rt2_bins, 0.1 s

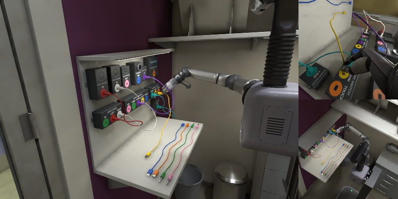R 580 -402 222, 74 -13 -66, 11 99 -6, 0, tips 12 29 106, 14 42 105, 5 37 55, -8 35 49. Base. Camera 164 662 534, 42 -86 -30, -90 -43 -4

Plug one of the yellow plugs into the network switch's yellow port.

0 129 129 128 128 128 128 255 128 128 128 128 128 128 128 128 128 128 128 128 128 128 128
